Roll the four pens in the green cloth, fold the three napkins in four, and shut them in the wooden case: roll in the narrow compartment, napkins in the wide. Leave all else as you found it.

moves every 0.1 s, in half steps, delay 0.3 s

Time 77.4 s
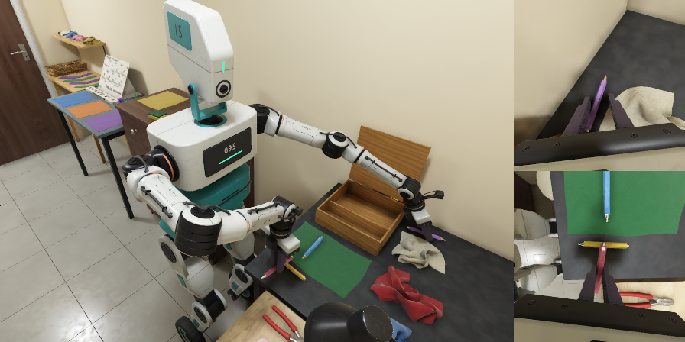C535 R516707401500600500561500420015e468609352 L668718447551586497493501400038e572637486

hold
hold
L500502500502500500494
hold
hold
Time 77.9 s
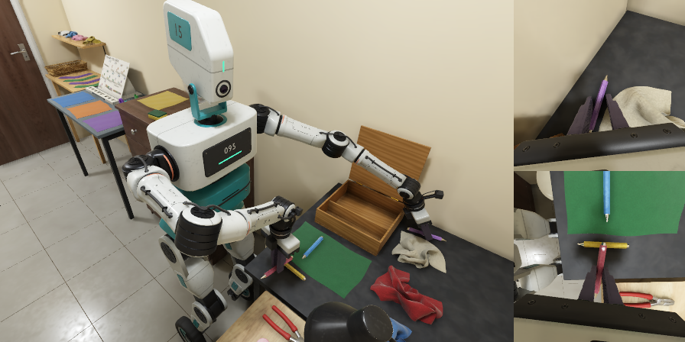C535 R516707401500600500561500420015e468609352 L668718447552586497493501400033e573636487

L500502500500500502496
hold
L500502500500500500497
hold
hold
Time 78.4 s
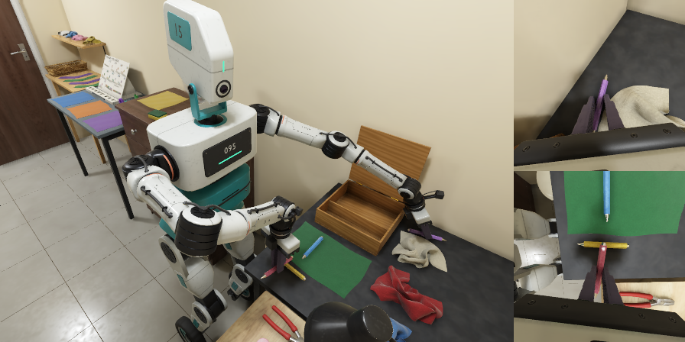C535 R516707401500600500561500420015e468609352 L668718447551586497493501400023e572637486

L500502500500500500497
L500502500500500500496
hold
L500502502500500500496
hold
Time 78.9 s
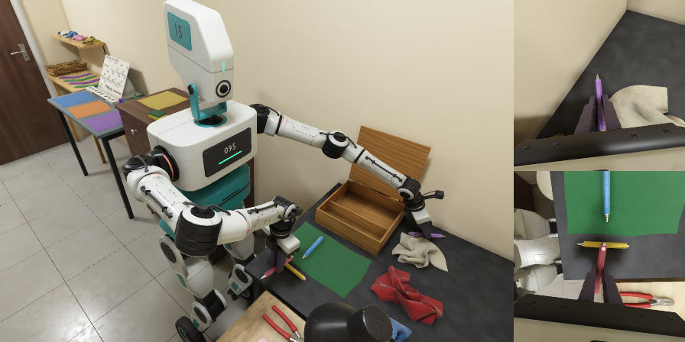C535 R516707401500600500561500420015e468609352 L668718447551586497492501400016e572637486

L502502502500500500496
hold
hold
L500500500
L500496500
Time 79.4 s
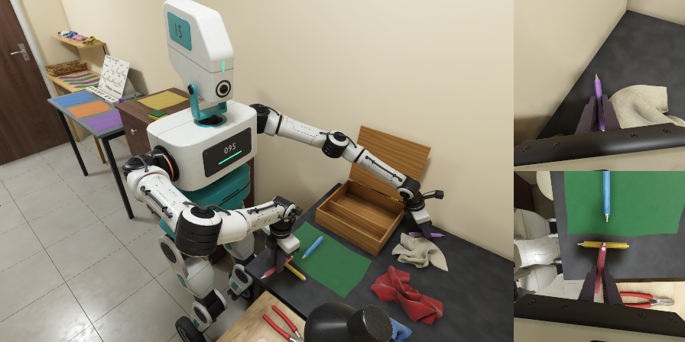C535 R516707401500600500561500420015e468609352 L668718447551586497492501400015e573637487

L500492500
L498486498
L496482498500500500505
L496478498
L496476498500502500500
L492474497
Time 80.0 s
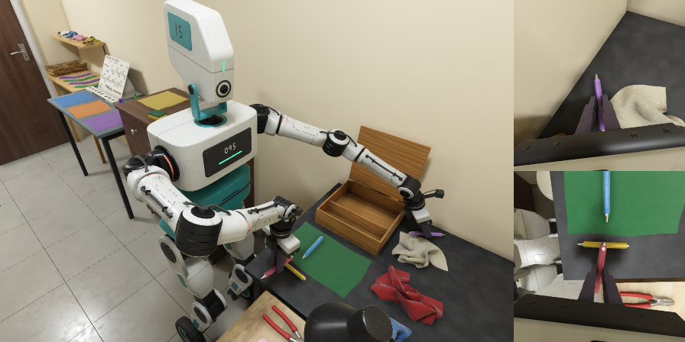C535 R516707401500600500561500420015e468609352 L668717447551586497492501400015e573635488

L490470499500502500500
L484460496500506500500
L479450494500510500500
L467440488500512502500
L457436487500512502500
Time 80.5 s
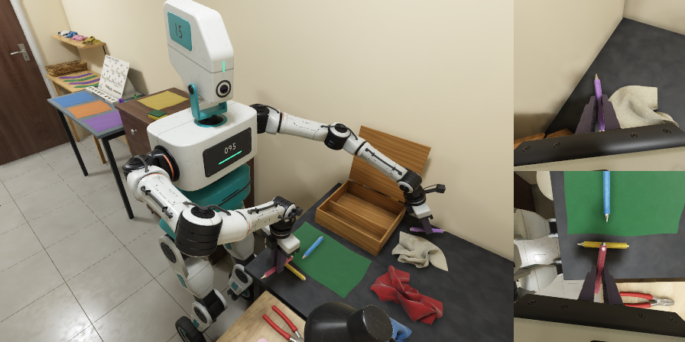C535 R516707401500600500561500420015e468609352 L666710446552586496491501400015e575631494

L451438487500512500500e503460547
L449444486500514500500
L447462486500516502500
L449482486500520502500
L449496486500526502500
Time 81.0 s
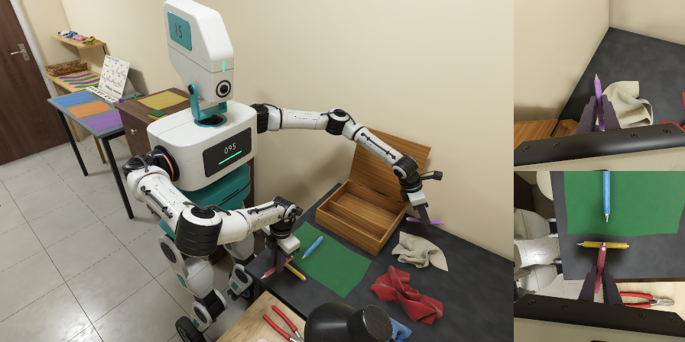C535 R516707401500600500561500420015e468609352 L657694443551585491481501402015e576621508

L449500486500532502500
L447500488500534502500
L445500490500536500500
L443502490500536500500
L441502489500536502500
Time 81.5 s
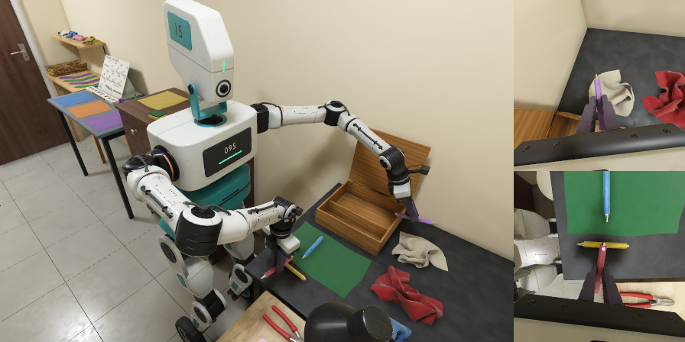C535 R516707401500600500561500420015e468609352 L642688440547586480460501408015e575619518

L441500491500536502500
L440500493500536500500
L438500495500538500500
L436500493500538502500e491492527
L436500493500536502500
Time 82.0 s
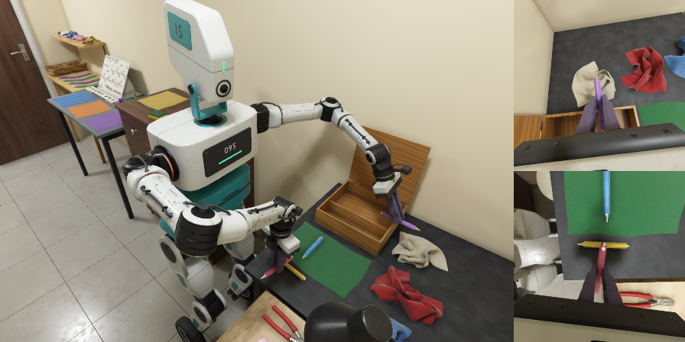C535 R516707401500600500561500420015e468609352 L627688437538586465431501427015e572619528

L438500495500536502500
L438500497500538502500
L436500495500538500500
L438500495500538500500
L438500495500536502500
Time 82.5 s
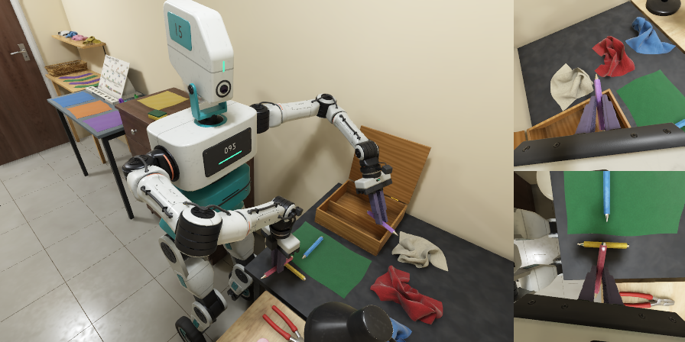C535 R516707401500600500561500420015e468609352 L610689435524586455411501455015e569618536

L440500495500536502500
L442500496500536500500
L442502496500536500500
L442504496500536500500
L442508494500534502500
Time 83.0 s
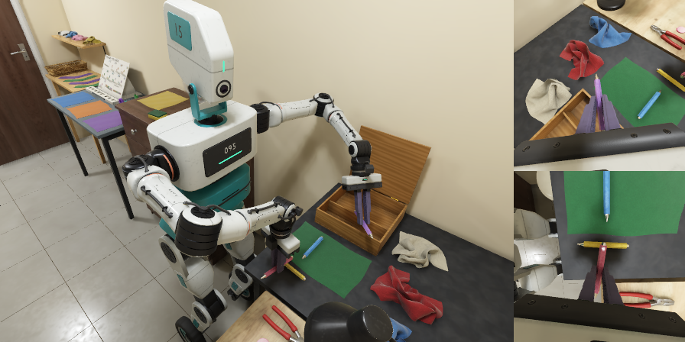C535 R516707401500600500561500420015e468609352 L593688433506586449401500489015e568619539

L440514493500534502500
L440520495500534500500
L442524496500532500500e508502485
L444528496500530500500
L448528494500530500500
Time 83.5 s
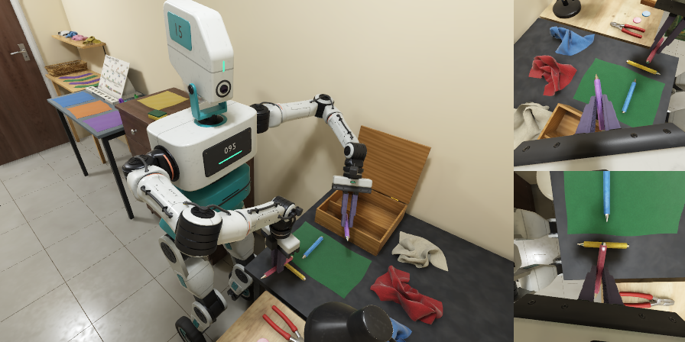C535 R516707401500600500561500420015e468609352 L577690432489586450402500522015e568620538

L452530497500530500500
L460530498500528500500
L468530498500526500500
L474528499500524500500
L480524498500522500500
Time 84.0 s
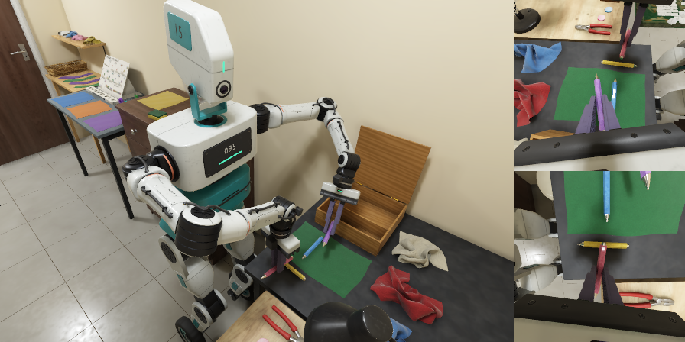C535 R516707401500600500561500420015e468609352 L562698430475586455413500549015e570622533

L486522496500518500500
L490522497
L492522499500502500500
L496520500
L498518498
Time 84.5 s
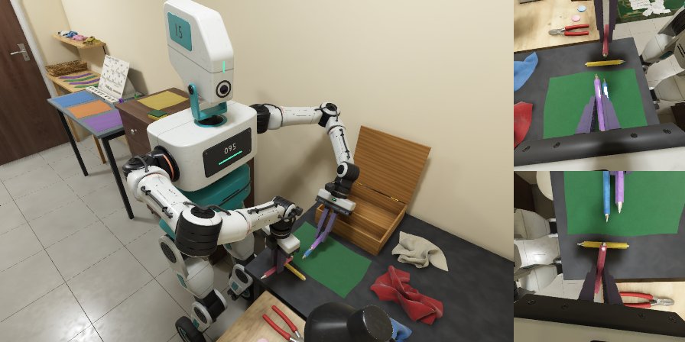C535 R516707401500600500561500420015e468609352 L555705429466586462426500567015e572625527

L498518498
L498516498
L500510500
hold
L500500500
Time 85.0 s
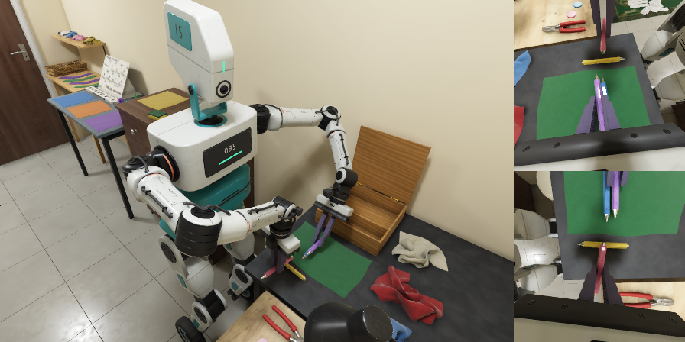C535 R516707401500600500561500420015e468609352 L554711429465586462427500568015e573628525

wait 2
L500504500
L500508500
L500510500
L500510500e503494492
Le503494492
